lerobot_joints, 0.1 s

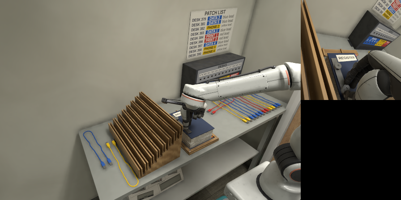R joints -49 -5 115 -67 90 80, 444 230 125, 3 -1 -100, 71 -70 3, 12, tips 19 49 175, 33 82 177, 9 83 177, -15 59 85, -31 58 77. Torso joints 345. Base. Camera -99 696 705, 76 -37 -53, -45 -89 -1
{"j1.pos": -49.3, "j2.pos": -4.6, "j3.pos": 115.3, "j4.pos": -66.8, "j5.pos": 90.0, "j6.pos": 80.0, "grip.pos": 9, "thumb_x.pos": 19.4, "thumb_y.pos": 49.1, "thumb_z.pos": 175.4, "index_x.pos": 33.1, "index_y.pos": 82.2, "index_z.pos": 176.8, "middle_x.pos": 9.1, "middle_y.pos": 83.4, "middle_z.pos": 177.3, "ring_x.pos": -14.6, "ring_y.pos": 59.0, "ring_z.pos": 85.1, "little_x.pos": -31.0, "little_y.pos": 57.7, "little_z.pos": 77.5, "t1.pos": 344.6, "forward.pos": 0.0, "left.pos": 0.0, "turn_left.pos": 0.0}

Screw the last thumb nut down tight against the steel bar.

{"j1.pos": -48.1, "j2.pos": 6.4, "j3.pos": 103.5, "j4.pos": -69.4, "j5.pos": 111.2, "j6.pos": 87.9, "grip.pos": 7, "thumb_x.pos": 21.4, "thumb_y.pos": 52.0, "thumb_z.pos": 174.7, "index_x.pos": 33.2, "index_y.pos": 81.6, "index_z.pos": 176.9, "middle_x.pos": 9.1, "middle_y.pos": 83.3, "middle_z.pos": 177.3, "ring_x.pos": -13.9, "ring_y.pos": 59.0, "ring_z.pos": 84.6, "little_x.pos": -30.4, "little_y.pos": 57.7, "little_z.pos": 77.7, "t1.pos": 344.4, "forward.pos": -0.1, "left.pos": 0.0, "turn_left.pos": 0.0}
